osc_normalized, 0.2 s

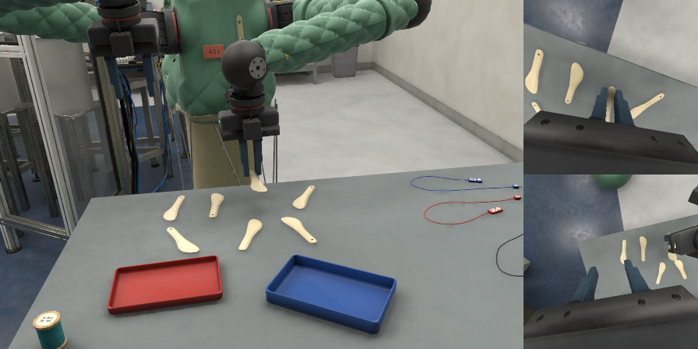R 799 -288 238, -16 2 -99, 16 99 0, 48. L 822 -87 59, 0 0 -100, 6 100 0, 13. Camera 1678 -265 430, -89 21 -40, 25 97 -5

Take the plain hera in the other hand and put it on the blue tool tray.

[0.205, 0.179, -0.108, 0.043, 0.154, -0.147, 0.13, 0.081, 0.038, 0.057, -0.002, 0.003, -0.218, 1.00]
